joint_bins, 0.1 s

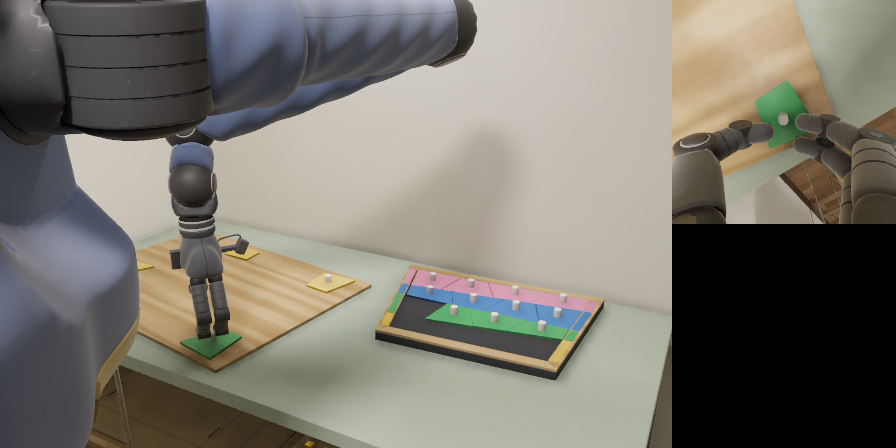R joints 93 36 -117 131 -71 -12 -23, 503 -155 39, -3 -4 -100, -90 -44 5, 24, tips 0 -24 159, 15 22 160, -15 22 160. Torso joints 761. Base. Camera -517 -470 600, 94 8 -33, 8 -100 0

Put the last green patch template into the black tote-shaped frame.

128 128 128 128 128 128 128 40 128 128 128 128 128 128 128 128 128 128 128 128 128
